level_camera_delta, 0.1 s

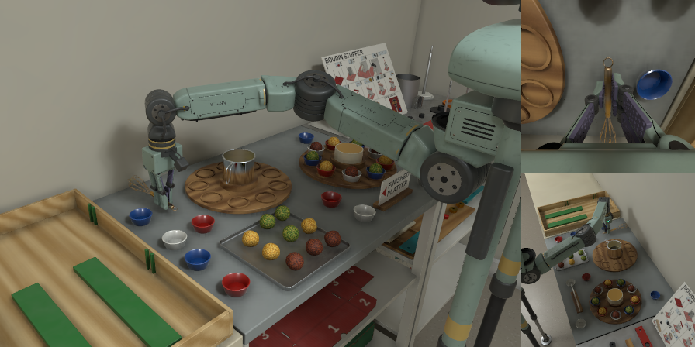R -229 591 1016, -3 100 3, -68 0 -74, 10. Base. Camera 1445, 1 45 89, 100 -2 0

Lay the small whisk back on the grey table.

R500512500500500500490 B500500500
